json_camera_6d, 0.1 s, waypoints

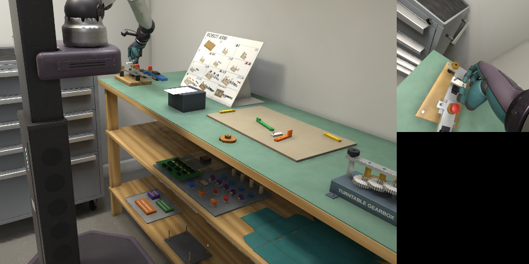R -333 -347 1882, -9 93 36, -54 -35 77, 4, tips 17 33 107, 18 58 108, 6 45 63, -10 43 56, -22 42 51. Base. Camera 1301, 4 -93 -36
{"arm": {"position": [-0.333, -0.347, 1.882], "rotation": [-0.840, 0.126, -0.527, -0.535, -0.347, 0.770], "gripper": 0.004, "thumb": [0.017, 0.033, 0.107], "index": [0.018, 0.058, 0.108], "middle": [0.006, 0.045, 0.063], "ring": [-0.010, 0.043, 0.056], "little": [-0.022, 0.042, 0.051]}, "base": [0.000, 0.000, 0.000]}

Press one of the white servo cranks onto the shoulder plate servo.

{"arm": {"position": [-0.334, -0.337, 1.885], "rotation": [-0.842, 0.126, -0.525, -0.533, -0.353, 0.769], "gripper": 0.000, "thumb": [0.017, 0.037, 0.106], "index": [0.019, 0.053, 0.105], "middle": [0.006, 0.044, 0.063], "ring": [-0.010, 0.043, 0.056], "little": [-0.022, 0.042, 0.051]}, "base": [0.000, 0.000, 0.000]}
